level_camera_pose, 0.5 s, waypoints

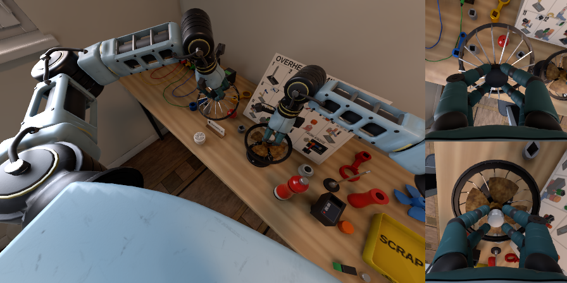R 212 433 282, 0 100 0, 45 0 89, 19, tips 19 -17 131, 19 18 131, -19 17 131, -19 -18 131. L 9 344 416, 19 93 32, 86 0 -51, 13, tips 20 14 129, 19 -15 130, -19 -16 130, -19 16 130. Base. Head 25 59. Camera 1382, 0 85 52, 100 0 0
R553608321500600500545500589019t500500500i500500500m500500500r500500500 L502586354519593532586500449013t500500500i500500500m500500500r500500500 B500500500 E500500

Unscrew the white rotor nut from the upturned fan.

R553608320500600500596500472016t500501500i500499500m500499500r500501500 L502586354518593531586500448000t498479489i500534479m500535478r500465479
